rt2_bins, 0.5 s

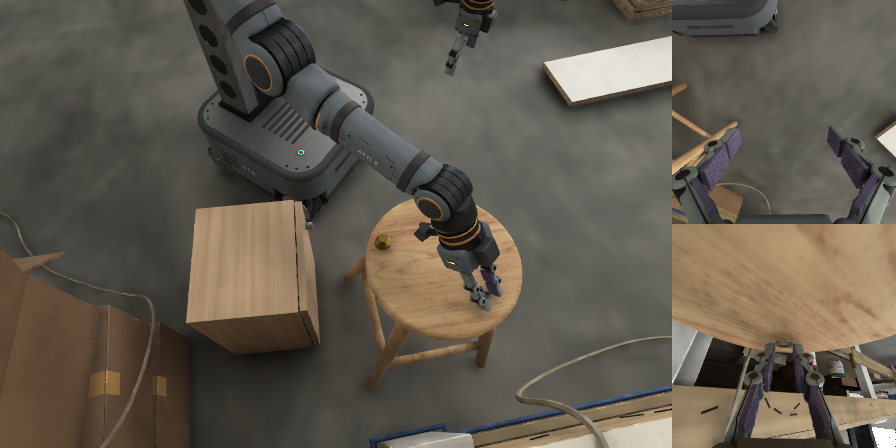R 730 -309 475, 61 -9 -79, 14 99 0, 23. L 423 217 455, 0 0 -100, 0 100 0, 106. Camera 646 -616 1141, -28 36 -89, 82 57 -3

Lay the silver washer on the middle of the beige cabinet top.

0 128 128 131 128 128 127 205 128 128 128 128 128 128 0
